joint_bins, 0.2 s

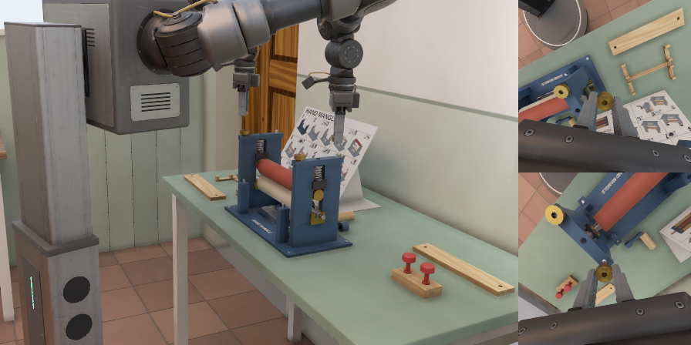R joints 116 35 -122 107 -68 15 -156, 515 -275 291, 0 0 -100, 70 72 1, 24. L joints 111 14 -114 95 -70 19 118, 539 129 299, -1 0 -100, 79 62 0, 24. Torso joints 839. Base. Camera -563 -1186 582, 64 72 -27, 75 -66 3

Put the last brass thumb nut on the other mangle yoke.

129 128 128 128 128 129 128 29 121 99 128 81 123 139 175 30 127 128 128 128
